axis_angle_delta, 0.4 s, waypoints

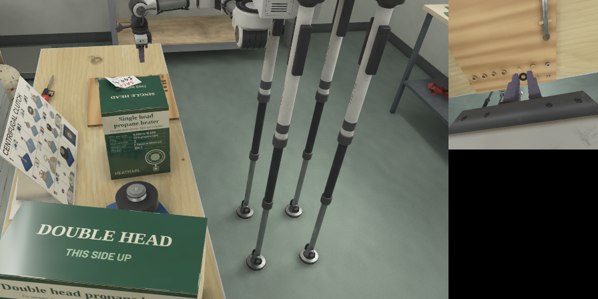R 648 -283 164, 0 -1 -100, 13 -99 1, 17. Base. Camera 556 1378 1035, -14 -76 -64, -99 13 6

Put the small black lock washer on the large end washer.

position: 0.2 12.7 8.9; rotation: 0.05 0.01 1.00 11.4; gripper: 0.8
base: 0.0 0.0 0.0
